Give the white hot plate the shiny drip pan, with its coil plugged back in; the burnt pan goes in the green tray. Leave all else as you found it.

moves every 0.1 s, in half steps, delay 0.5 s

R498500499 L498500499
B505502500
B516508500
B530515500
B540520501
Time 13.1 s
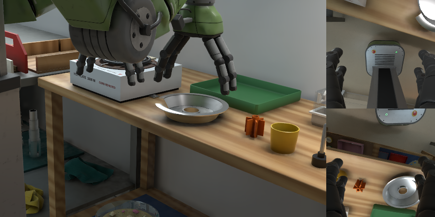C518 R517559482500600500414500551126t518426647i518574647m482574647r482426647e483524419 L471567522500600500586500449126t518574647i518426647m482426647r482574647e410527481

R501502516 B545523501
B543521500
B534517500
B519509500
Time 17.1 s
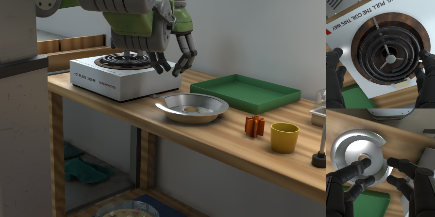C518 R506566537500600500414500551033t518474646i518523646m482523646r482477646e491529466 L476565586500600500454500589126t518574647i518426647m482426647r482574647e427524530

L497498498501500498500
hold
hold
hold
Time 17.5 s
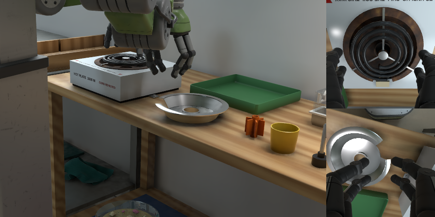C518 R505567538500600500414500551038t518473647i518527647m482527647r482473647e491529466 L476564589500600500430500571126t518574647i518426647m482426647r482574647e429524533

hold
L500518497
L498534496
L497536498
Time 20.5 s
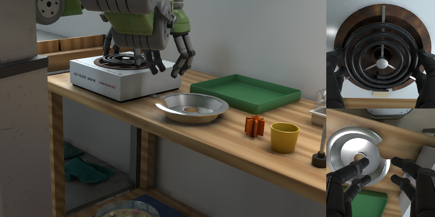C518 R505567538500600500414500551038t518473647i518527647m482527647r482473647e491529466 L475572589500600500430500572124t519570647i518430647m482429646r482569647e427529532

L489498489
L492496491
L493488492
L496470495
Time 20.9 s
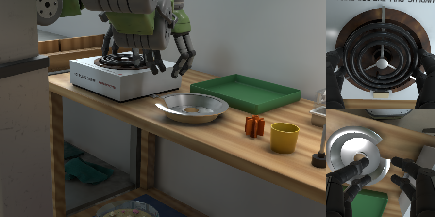C518 R505567538500600500414500551038t518473647i518527647m482527647r482473647e491529466 L474572587500600500430500571124t519570647i518430647m482429646r482569647e426529530

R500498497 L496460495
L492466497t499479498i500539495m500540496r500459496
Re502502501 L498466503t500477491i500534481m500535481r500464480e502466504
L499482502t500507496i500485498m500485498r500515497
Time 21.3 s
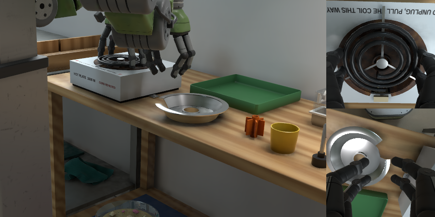C518 R505567538500600500414500551038t518473647i518527647m482527647r482473647e491529466 L472571585500600500430500571123t520570647i518431647m482429647r482569647e424529528

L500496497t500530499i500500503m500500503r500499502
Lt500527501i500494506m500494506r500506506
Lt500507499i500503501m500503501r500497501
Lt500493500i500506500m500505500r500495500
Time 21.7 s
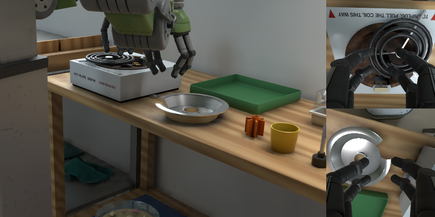C518 R505567538500600500414500551038t518473647i518527647m482527647r482473647e491529467 L471562585500600501430500571024t518528648i518488644m482488644r482512645e424523528

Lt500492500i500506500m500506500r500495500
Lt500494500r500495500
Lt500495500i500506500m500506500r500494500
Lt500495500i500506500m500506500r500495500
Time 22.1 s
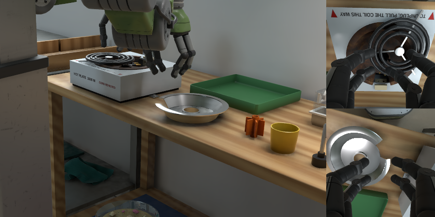C518 R505567538500600500414500551038t518473647i518527647m482527647r482473647e491529467 L471562585500600500430500571051t519552647i518484647m482484647r482516647e424523528

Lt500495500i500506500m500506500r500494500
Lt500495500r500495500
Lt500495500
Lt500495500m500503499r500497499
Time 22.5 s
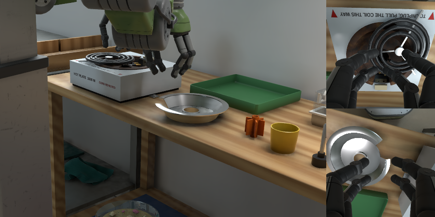C518 R505567538500600500414500551038t518473647i518527647m482527647r482473647e491529467 L471562585500600500430500571036t519543647i518490647m482489647r482511647e424523528

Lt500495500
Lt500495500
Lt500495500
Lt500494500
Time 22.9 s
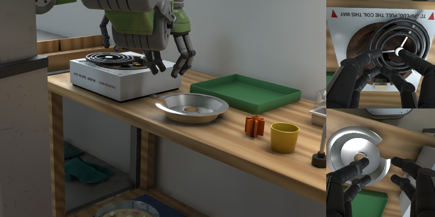C518 R505567538500600500414500551038t518473647i518527647m482527647r482473647e491529467 L471562585500600500430500571025t519536647i518496647m482493648r482507648e424523528

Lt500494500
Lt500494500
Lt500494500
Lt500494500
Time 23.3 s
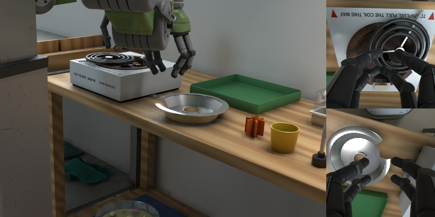C518 R505567538500600500414500551038t518473647i518527647m482527647r482473647e491529467 L471562585500600500430500571018t519530647i518496647m482493648r482507647e424523528

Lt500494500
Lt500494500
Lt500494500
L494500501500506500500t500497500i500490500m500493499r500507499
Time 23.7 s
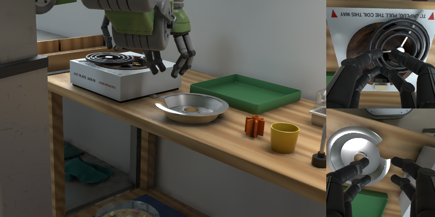C518 R505567538500600500414500551038t518473647i518527647m482527647r482473647e491529467 L471562585500600500430500571010t519523647i518496647m482493648r482507647e424523528

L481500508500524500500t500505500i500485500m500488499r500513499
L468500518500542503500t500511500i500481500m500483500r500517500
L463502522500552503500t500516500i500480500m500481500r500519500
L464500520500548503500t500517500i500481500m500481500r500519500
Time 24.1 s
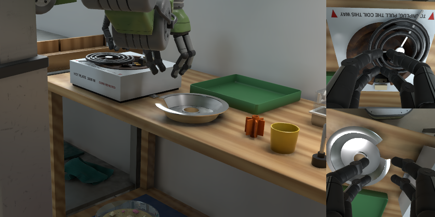C518 R505567538500600500414500551038t518473647i518527647m482527647r482473647e491529467 L471562585500600500430500571003t519515647i518496647m482493648r482507647e424523528

L477500510500528503500t500517500i500481500m500481500r500519500
Lt500517500i500481500m500481500r500519500
Lt500517500i500481500m500481500r500519500
L501498498t500518499i500481499m500481499r500519499
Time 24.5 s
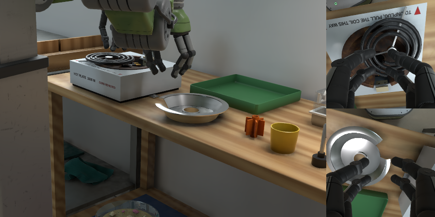C518 R505567538500600500414500551038t518473647i518527647m482527647r482473647e491529467 L466563589499600500452499588031t519524647i518477647m482477647r482523647e422521529

Lt500518499i500482499m500482499r500518499
Lt500516499i500482499m500482499r500518499
Lt500514501i500483500m500483500r500517500
Li500489500r500511500
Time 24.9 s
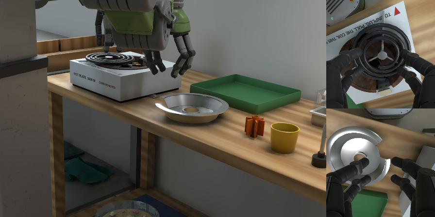C518 R505567538500600500414500551038t518473647i518527647m482527647r482473647e491529467 L463563590498600500464499593076t519547647i518454647m482454647r482546647e421520529

Lt500505500
hold
hold
hold
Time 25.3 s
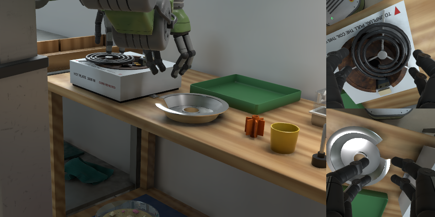C518 R505567538500600500414500551038t518473647i518527647m482527647r482473647e491529467 L463563590498600501463499593122t519569647i518431647m482431647r482569646e421520529

hold
hold
hold
hold
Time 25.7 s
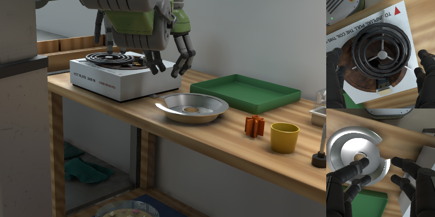C518 R505567538500600500414500551038t518473647i518527647m482527647r482473647e491529467 L463563590498600501463499593126t519574647i518426647m482426647r482574646e421520529

L500498497
L498498496
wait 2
L500500500
L500520500
L499538502499498502500
L499536502
L500524500
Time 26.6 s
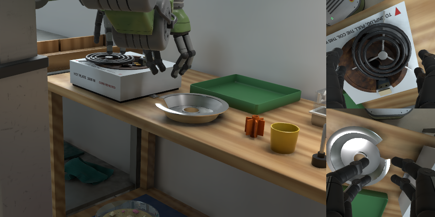C518 R505567538500600500414500551038t518473647i518527647m482527647r482473647e491529467 L463563590498600501463499593126t519574647i518426647m482426647r482574646e421520529

L498518499
L497514498
L498508499
hold
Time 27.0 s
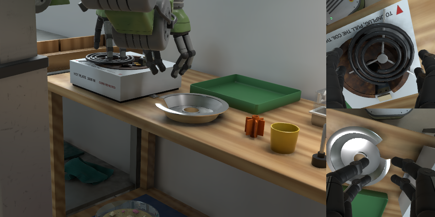C518 R505567538500600500414500551038t518473647i518527647m482527647r482473647e491529467 L463569590497600500463499593126t519574647i518426647m482426647r482574646e421523529

hold
Lt500497500i500503500m500503500r500497500
L500500497t500495500i500506500m500506500r500495500
Lt500498500m500501500r500495500
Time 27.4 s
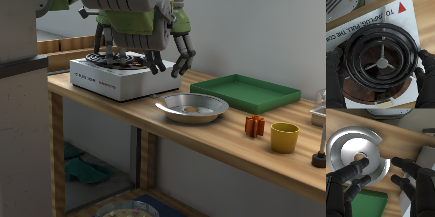C518 R505567538500600500414500551038t518473647i518527647m482527647r482473647e491529467 L463572591497600500463499593126t519574647i518426647m482425647r482574646e421525529

Lt500501500i500507500r500501500
Lt500494502i500510503m500510503r500491502
Lt500481504i500528506m500530506r500472505
Lt500468505i500545505m500547505r500453504
Lt499465504i500553503m500553503r500448502
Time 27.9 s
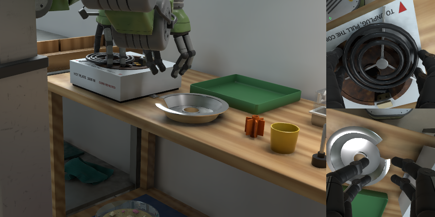C518 R505567538500600500414500551038t518473647i518527647m482527647r482473647e491529467 L463572590497600499463499593126t519572646i518427645m482426646r482571646e421525529

Lt499466504
L498500499
hold
L498498499
L498496499
hold
L500490497
L500476497
L501462498
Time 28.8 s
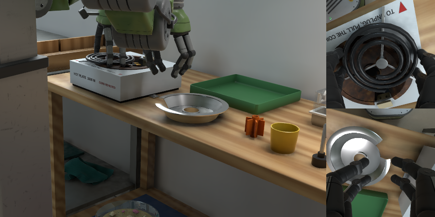C518 R505567538500600500414500551038t518473647i518527647m482527647r482473647e491529467 L463572590497600499462499593124t520570647i518429646m482428647r482569647e421525529

L500452500500500497500
L498450499499500494500
L497468498501500496500
hold
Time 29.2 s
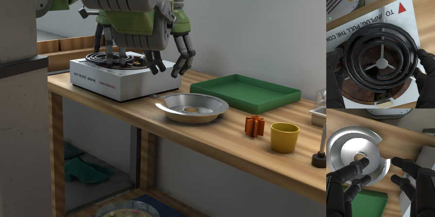C518 R505567538500600500414500551038t518473647i518527647m482527647r482473647e491529467 L463571590497600500462499593124t520570647i518430646m482428647r482569647e421524529

hold
hold
R488498519 L486498512
R474496540e500490536 L469498527
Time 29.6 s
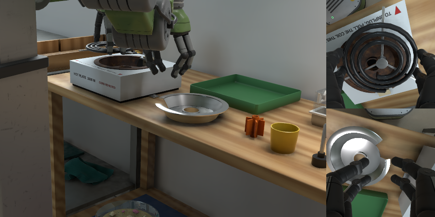C518 R505567538500600500414500551038t518473647i518527647m482527647r482473647e491529467 L463561591500600500462500593124t520570647i518430646m482428647r482569647e421520529

R461494563e498480554 L450498545e495498509
R449492582500498500500 L436498557
R445492591 L428500563
R443492593503498500500 L427500565
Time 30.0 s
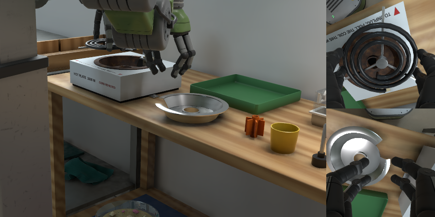C518 R505567539500600500414500551038t518473647i518527647m482527647r482473647e491529468 L462561591500600500463500593124t520570647i518430646m482428647r482569647e421520530

R443492593 L428498563i501552502m501553502r501449501
R445490591e480476588 L432496559
R446490590503498502500e480466585 L446496547i501552502m501553502r501449501
R447490585e478468581 L463496532i501552502m501553502r501449501e490486525
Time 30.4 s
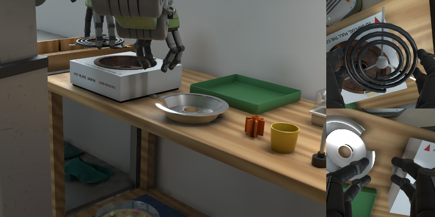C518 R496566554500600499413501550038t518473647i518527647m482527647r482473647e490525484 L451561601500600500463500593124t520570647i518430646m482428647r482569647e418518535

R456492570e480476568 L482496514t498467503i501552502m501553502r501449501e497486510
R470492548 Li501552502m501553502r501449501
R486494522 Li501552502m501553502r501449501
R496496505503498500500 Li501552502m501553503r501449502
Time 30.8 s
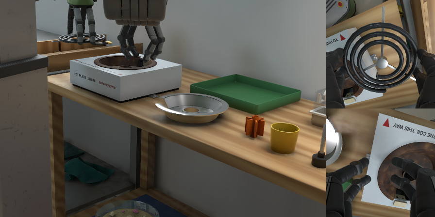C518 R483565575501600499413501549038t518473647i518527647m482527647r482473647e486519503 L436562616500600499463501593124t520570647i518430646m482428647r482569647e415517544

L501496496i501552502m502553503r502449502
Li502552502m502553503r502449502
Li502552502m502553503r502449502
Li502552502m502553503r502449502
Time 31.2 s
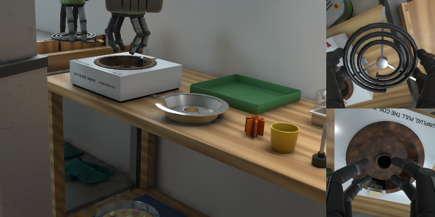C518 R475564589500600499413501549038t518473647i518527647m482527647r482473647e482515514 L432562619500600500463500593124t519570647i518430646m482428647r482569647e414515545

R504498495 Li502552502m502553503r502449502
Li502552502m502553503r502448502
Li502552502m502553503r502448502
Li502552502m502553503r502448502
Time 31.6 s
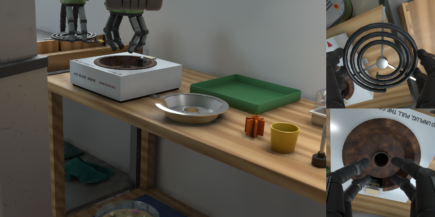C518 R475564589500600500412500548038t518473647i518527647m482527647r482473647e482515514 L432562619500600500463500593124t519570647i518430646m482428647r482569647e414515545

Li502552502m502553503r502448501
Li502552502m502553503r502448501
R500510497 Li502552502m502553503r502448501
R498528499 Li502552502m502553503r502448502
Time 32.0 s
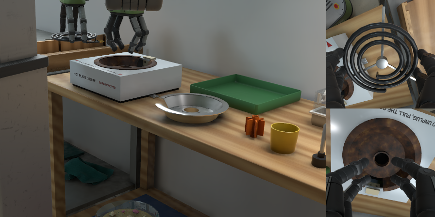C518 R475564589500600500412500548038t518473647i518527647m482527647r482473647e483515513 L432562619500600500463500593124t519570647i518430646m482428647r482569647e414515545

R497546500 Li502552502m502553503r502448502
R499556502 Li502552502m502553503r502448501
R500554500 Li502552502m502553503r502448501
R500538497 Lt498467504i502552502m502553503r502448501
R501520496 Li502552502m502553502r502448501
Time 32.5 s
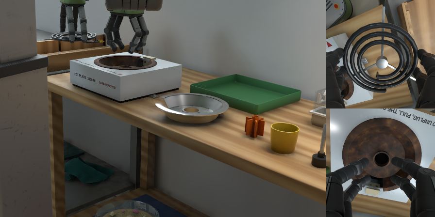C518 R475566589500600500412500548038t518473647i518527647m482527647r482473647e482517513 L432562619500600500463500593124t519570647i518430646m482428647r482569647e414515545

Li502552502m502553502r502448501
R501506496 Li502552502m502553502r502448501
R501506496 Li502552502m502553502r502448501
Rm500501500 Li502552502m502553502r502448501
